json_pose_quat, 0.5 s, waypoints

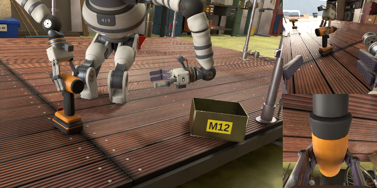R 468 -19 189, 17 37 -92, -83 56 7, 58. L 345 280 211, 26 -94 -21, -96 -26 0, 120. Camera 1411 398 502, -94 -14 -31, -17 98 9
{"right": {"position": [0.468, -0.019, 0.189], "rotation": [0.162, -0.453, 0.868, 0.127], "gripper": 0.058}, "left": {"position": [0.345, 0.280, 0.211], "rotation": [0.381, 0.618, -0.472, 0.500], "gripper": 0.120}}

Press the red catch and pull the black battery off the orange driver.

{"right": {"position": [0.448, 0.019, 0.259], "rotation": [0.175, -0.373, 0.904, 0.112], "gripper": 0.049}, "left": {"position": [0.345, 0.276, 0.210]}}
